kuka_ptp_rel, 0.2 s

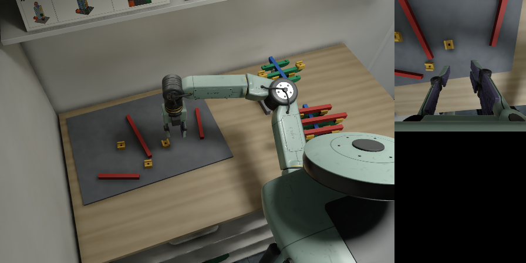R joints 18 112 -86 93 -68 93 84, 667 270 153, 0 0 -100, -12 -99 0, 44. Torso joints 612. Base. Camera -94 456 1250, 55 -20 -81, -32 -95 1

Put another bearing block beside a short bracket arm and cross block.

PTP_REL {A1 -6.63, A2 -0.96, A3 -3.00, A4 -3.13, A5 -1.05, A6 -1.24, A7 3.42}
